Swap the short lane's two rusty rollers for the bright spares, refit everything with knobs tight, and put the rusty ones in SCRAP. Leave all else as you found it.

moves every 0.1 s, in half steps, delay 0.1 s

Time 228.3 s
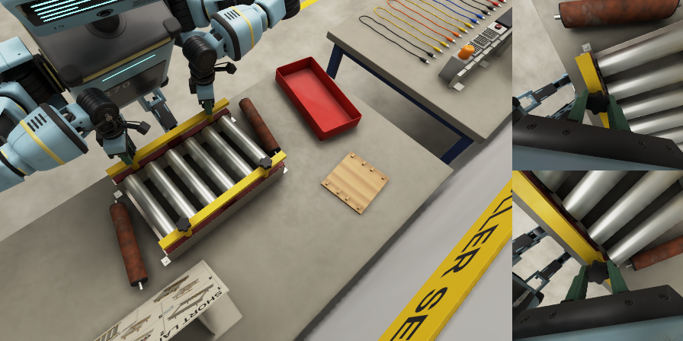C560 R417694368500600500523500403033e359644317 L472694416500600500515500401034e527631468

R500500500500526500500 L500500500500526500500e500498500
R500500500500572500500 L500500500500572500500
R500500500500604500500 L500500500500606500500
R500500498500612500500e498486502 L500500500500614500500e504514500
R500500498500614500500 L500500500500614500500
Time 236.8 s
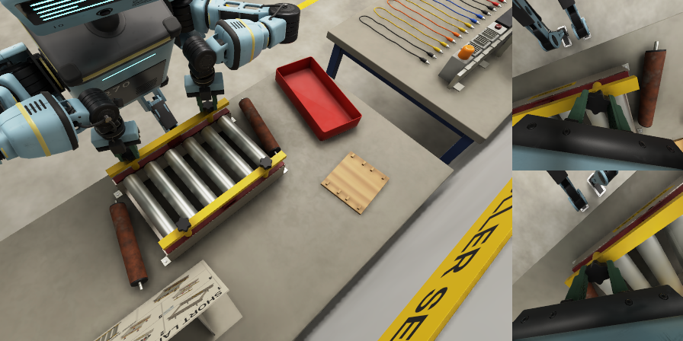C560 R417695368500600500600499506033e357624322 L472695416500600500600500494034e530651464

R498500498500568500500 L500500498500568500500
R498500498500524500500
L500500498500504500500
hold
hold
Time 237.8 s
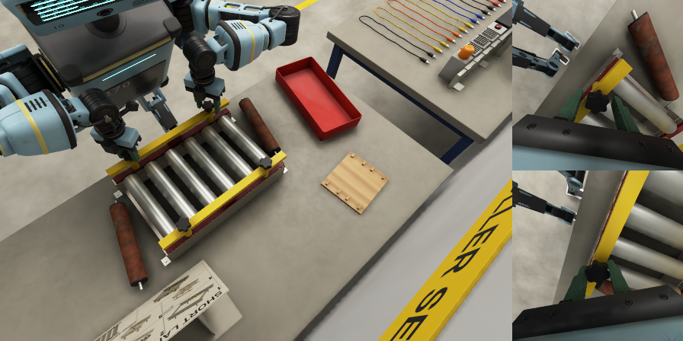C560 R417695367500600500597500476050e356622323 L472695416501600500593500464053e530651464

hold
R502500502500492500500 L500500500500492500500
R500500502500452500500 L500500500500450500500
R500500500500408500500 L500500500500408500500
R500502500500388502500e502518492 L500500500498390500500e498484508
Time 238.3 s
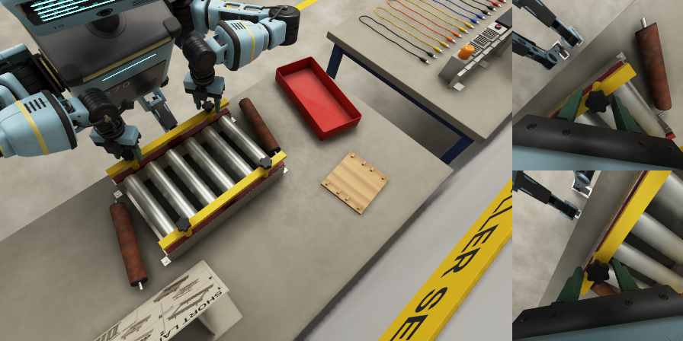C560 R417695368500600500600500501052e357623323 L472695416500600500599500489053e530651464

R500502500500386502500 L500500500498386500500
R500500500500386500500 L500500502500384500500
R500500500500384500500e500516494 L500500500500384502500e498486506
R500500500500384500500 L500500498500384500500
R500500500500384500500 L500500500500384500500
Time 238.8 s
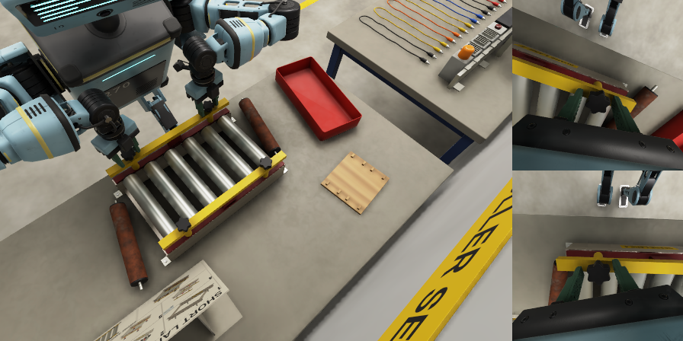C560 R417695367500600500546500589052e357628321 L472695416500600500556500583053e530647465

R500500500500384500500e500516494 L500500500500386500500e500484504
R500500500500386500500 L500500500500386500500
R500500500500384500500 L500500500500384500500
R500500500500384500500e504518496 L500500500500384500500e496484506
R500500500500386500500 L500500500500384500500
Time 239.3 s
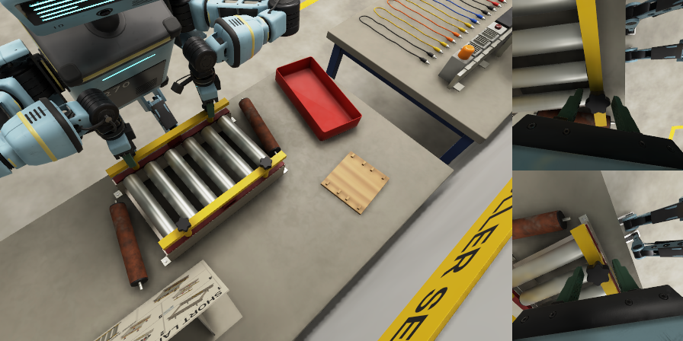C560 R417695368500600501442500582052e357634319 L472695416500600500453500588053e530644466

R500500500500384500500e506512500 L500500500500384500500
R500500500500384500500 L500500500500386500500
R500500500498384500500 L502500500500384498500e498480504
R500500500500384500500 L500500500500384498500
R500500500500384500500e502512498 L500500500498384500500
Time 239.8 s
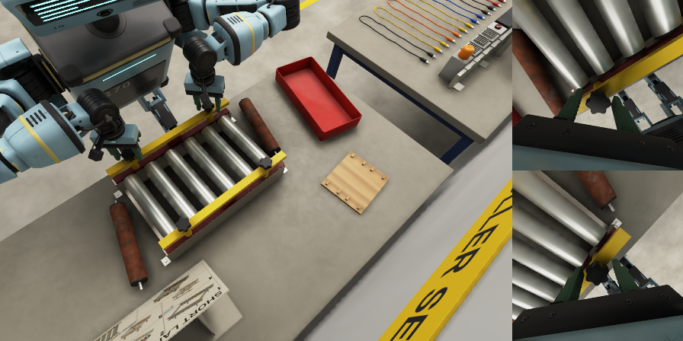C560 R417695368500600500403500475052e358639318 L472695416500600500401500487053e529638467

R500500500500386500500 L500500500498384500500
R500500500500384500500e504512498 L500500500500384500500e496478504
R500500500500384500500 L500500500500386500500
R500500500500384500500e506512500 L500498500500384500500
R500502500500384500500 L500500502500384500500
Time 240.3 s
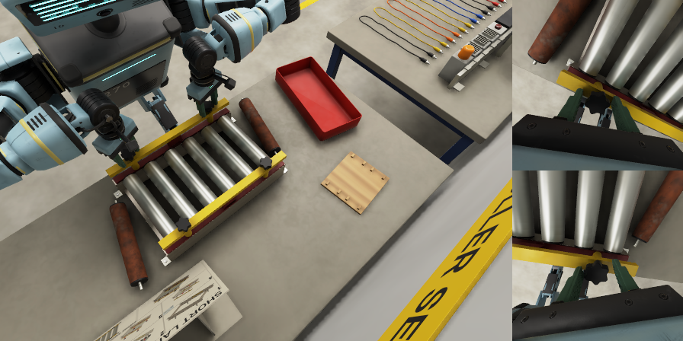C560 R417695367500600500477500403052e359642317 L472695416500600500466500406053e528634468

R500500500500394500471 L500500500500394500471
R500500500500434500500 L500500500500434500500e496486502
R500500500500476500500 L500500500500476500500
hold
R500500500500508500500e498488502 L500500500500508500500
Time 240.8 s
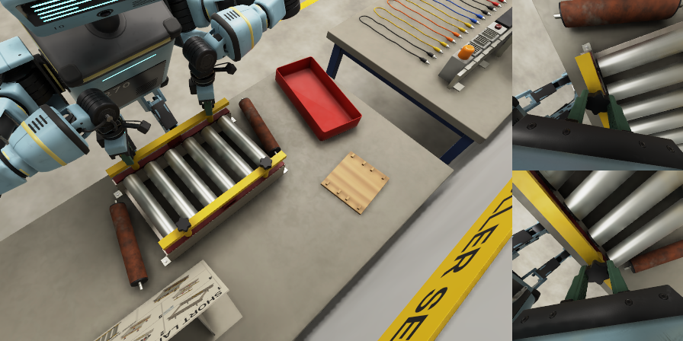C560 R417695368500600500528500404033e359645317 L472695416500600500516500401034e527631468

R500500500500550500500 L500500500500550500500
R500500500500592500500 L500500500500594500500
R500500498500612500500 L500500500500612500500
R500500498500616500500e496484502 L500500500500616500500e502512498
R500500498500614500500 L500500500500616500500
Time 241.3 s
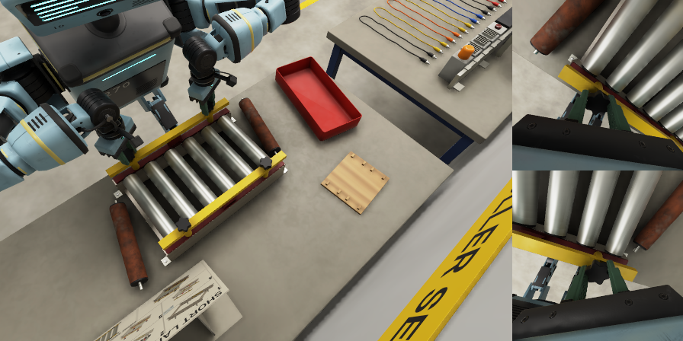C560 R417695368500600500451500413033e359642317 L472695416500600500441500419034e528635467

R500500498500616500500e494482502 L500500500500618500500
R500500498500616500500 L500500502500616500500
R500500498500614500500 L500500502500616500500e502516498
R500500498500616500500 L500500502502616500500
R498500498500616500500e494482504 L502500502500616500500
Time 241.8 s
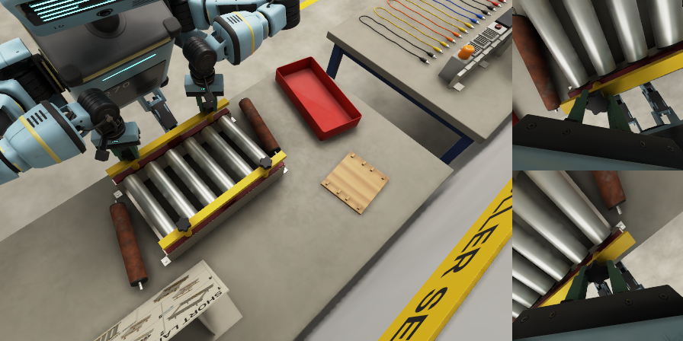C560 R417695368500600501400500503033e358638318 L472695416500600500401500517034e529640466

R498500498500614500500 L502500502500616500500e500514498
R498500498500614500500 L502500502500616498500
R498500498500616500500 L502500502500618498500e502514498
R498500498500616500500e494482504 L502500502500616498500
R498500498500616500500 L502500500500616498500
